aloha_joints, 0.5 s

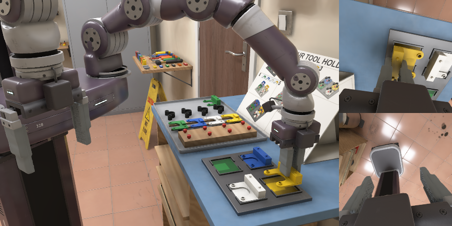R joints -7 -3 19 129 0 35 7, 312 -159 229, 0 0 -100, 0 -100 0, 94. L joints 8 61 12 61 0 46 -48, 577 263 56, 0 0 -100, -64 -77 0, 17. Torso joints 780. Base. Camera 706 -377 444, -56 74 -37, 81 59 -4
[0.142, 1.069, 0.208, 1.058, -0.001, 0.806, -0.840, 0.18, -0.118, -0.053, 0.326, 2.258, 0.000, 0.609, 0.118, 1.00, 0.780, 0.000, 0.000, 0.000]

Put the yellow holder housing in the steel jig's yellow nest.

[0.143, 1.085, 0.214, 1.050, 0.001, 0.789, -0.842, 0.00, -0.117, -0.051, 0.326, 2.257, 0.000, 0.610, 0.117, 1.00, 0.780, 0.000, 0.000, 0.000]
